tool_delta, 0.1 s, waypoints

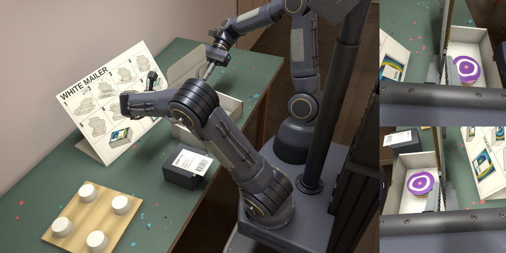R -7 714 1038, -53 50 -68, -79 0 62, 8. L -110 713 909, 54 50 68, 78 -1 -62, 9. Base. Camera 872, -6 68 73, 100 9 0

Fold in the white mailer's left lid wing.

R498493497500501500536 L501500501502500499497 B500500500
